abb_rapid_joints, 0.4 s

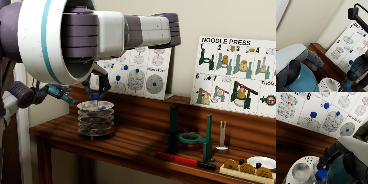R joints 97 17 -100 91 54 -94 117, 731 36 190, 0 2 -100, 77 -64 -1, 24, tips 20 34 153, 34 79 154, 8 79 154. L joints 12 24 -16 123 1 -44 96, 661 125 193, 60 -70 -38, -78 -63 -8, 109, tips 21 7 153, 34 -122 155, 9 -123 154. Torso joints 557. Base. Camera -841 -628 625, 93 28 -24, 29 -96 1
T_ROB_R: MoveAbsJ [96.7,17.2,-100.4,91.5,54.0,-94.3,116.7], vmax, fine, tool0;
T_ROB_R: g_MoveTo 24.4;
T_ROB_R: Set_thumb [20.3,34.3,153.0];
T_ROB_R: Set_index [33.7,79.3,153.9];
T_ROB_R: Set_middle [8.4,78.8,154.4];
T_ROB_L: MoveAbsJ [11.5,24.3,-16.1,122.8,1.2,-43.9,95.9], vmax, fine, tool0;
T_ROB_L: g_MoveTo 108.6;
T_ROB_L: Set_thumb [21.3,6.7,153.2];
T_ROB_L: Set_index [33.7,-122.0,154.7];
T_ROB_L: Set_middle [8.8,-122.6,154.3];
Set_torso [557.2];
Set_base [0.0,0.0,0.0];

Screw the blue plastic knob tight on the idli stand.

T_ROB_R: MoveAbsJ [98.9,24.4,-102.9,98.5,49.6,-74.6,91.5], vmax, fine, tool0;
T_ROB_R: g_MoveTo 28.9;
T_ROB_R: Set_thumb [20.5,31.1,153.0];
T_ROB_R: Set_index [33.6,82.7,153.9];
T_ROB_R: Set_middle [8.4,82.5,154.4];
T_ROB_L: MoveAbsJ [11.6,24.3,-16.2,123.0,1.2,-44.0,95.9], vmax, fine, tool0;
T_ROB_L: g_MoveTo 108.4;
T_ROB_L: Set_thumb [21.3,6.3,154.0];
T_ROB_L: Set_middle [8.9,-122.7,154.3];
Set_base [0.0,0.1,0.0];
